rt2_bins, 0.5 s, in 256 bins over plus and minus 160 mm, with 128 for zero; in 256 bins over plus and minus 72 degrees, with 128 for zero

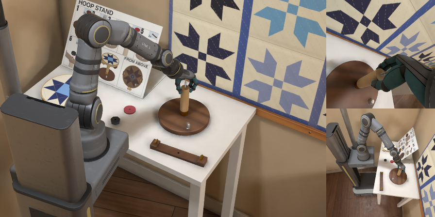R 438 -208 144, 0 1 -100, 72 -70 -1, 25, tips 12 21 104, 20 58 105, 6 58 104. Base. Camera -1040 -697 1425, 70 27 -66, 37 -93 1

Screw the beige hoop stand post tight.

0 128 128 129 128 127 33 225 128 128 128 128 128 128 128 128 128 128 128 128
